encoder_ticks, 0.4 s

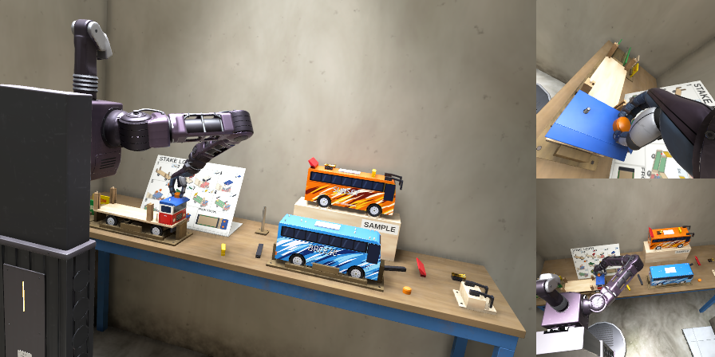R joints 104 50 -129 111 111 -28 -34, 436 -112 949, -1 -2 -100, 24 97 -2, 19, tips 13 24 104, 20 55 105, 5 56 105, -8 35 48, -18 35 43. Torso joints 713. Base. Camera -913 -806 1358, 95 24 -20, 26 -96 11
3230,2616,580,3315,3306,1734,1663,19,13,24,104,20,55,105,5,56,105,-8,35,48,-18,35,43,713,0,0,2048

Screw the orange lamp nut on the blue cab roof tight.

3250,2637,557,3429,2766,1744,2403,5,14,33,101,20,52,104,5,49,102,-8,35,47,-18,34,44,711,0,0,2048
